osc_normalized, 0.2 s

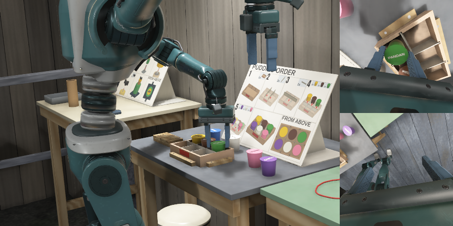R 340 -339 1174, 0 0 -100, 0 -100 0, 110. L 362 120 853, 1 0 -100, -89 46 -1, 49. Base. Camera -132 -1571 1367, 19 96 -22, 98 -21 -6

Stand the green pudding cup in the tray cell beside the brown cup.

[0.000, 0.000, 0.000, 0.000, 0.000, 0.000, -1.00, -0.002, 0.002, -0.008, 0.000, 0.000, 0.000, 0.18, 0.000, 0.000, 0.000]
